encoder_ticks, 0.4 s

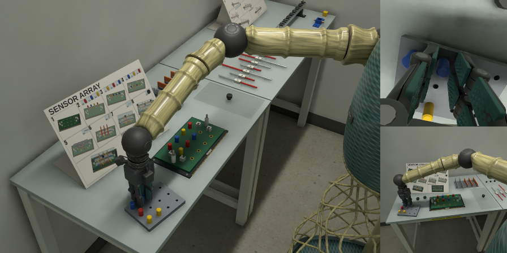R joints 91 1 71 67 99 73 -81, 821 206 41, 0 1 -100, -57 -82 -1, 24. Torso joints 711. Camera 549 1049 1058, 11 -76 -64, -99 -15 1
3087,2060,2854,2813,3176,2873,1132,24,711

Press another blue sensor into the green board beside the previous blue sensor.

3087,2060,2854,2812,3177,2873,1131,0,711
